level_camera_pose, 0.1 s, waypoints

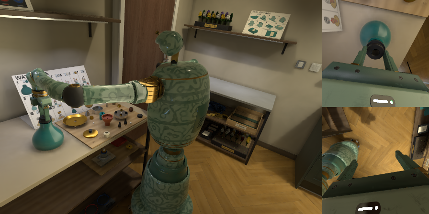R 327 542 1560, 0 100 0, 54 0 84, 110. L -538 544 835, 0 100 0, 78 0 -62, 47. Base. Camera 716, 6 44 89, 99 -13 0
R582635640500600500554500584110 L366636459500600500578500438047 B500500500

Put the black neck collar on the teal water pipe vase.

L365636459500600500544500410037 B500499500
